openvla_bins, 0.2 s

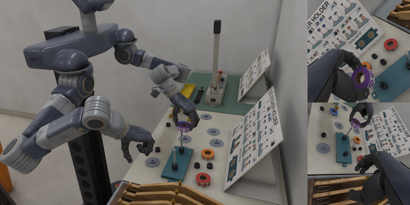R -51 169 763, 6 89 45, 79 -32 52, 44, tips 15 17 124, 24 76 125, 6 76 125, -10 40 66, -21 39 59. L 130 95 997, 6 89 45, -88 -17 44, 49, tips 15 -14 124, 23 -78 125, 6 -79 125, -10 -42 56, -22 -42 51. Base. Camera 697, -5 -89 -45

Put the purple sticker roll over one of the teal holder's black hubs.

128 128 128 128 128 128 117 128 128 128 128 128 128 128 128 128 128 128 128 128 128 128 121 131 123 128 129 129 90 128 128 128 128 128 128 128 128 128 128 128 128 128 128 128 128 128 128
